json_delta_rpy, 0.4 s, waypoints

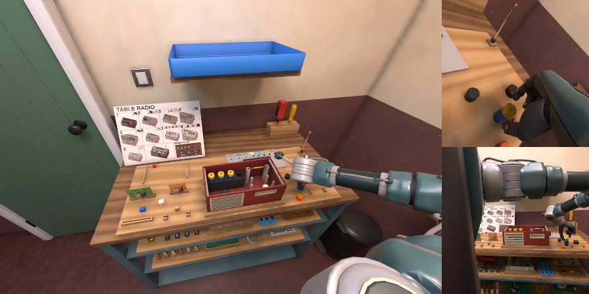R 325 -573 74, 3 -17 -99, 16 -97 17, 24, tips 16 20 125, 15 74 125, 7 44 74, -10 41 66, -21 39 59. Base. Head -31 40. Camera 124 -50 627, 66 -39 -64, -51 -86 0

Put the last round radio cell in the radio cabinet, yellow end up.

{"arm": {"position": {"x": 0.3, "y": -2.5, "z": -11.4}, "rotation": {"roll": 0.0, "pitch": -0.1, "yaw": 0.0}, "thumb": {"thumb_x": -0.1, "thumb_y": 0.2, "thumb_z": 0.0}, "index": {"index_x": 0.0, "index_y": -0.1, "index_z": 0.0}, "middle": {"middle_x": 0.0, "middle_y": 0.0, "middle_z": 0.1}, "ring": {"ring_x": 0.0, "ring_y": 0.1, "ring_z": 0.2}, "little": {"little_x": 0.3, "little_y": 0.0, "little_z": 0.0}}, "base": {"forward": 0.0, "left": -0.1, "turn_left": 0.0}}
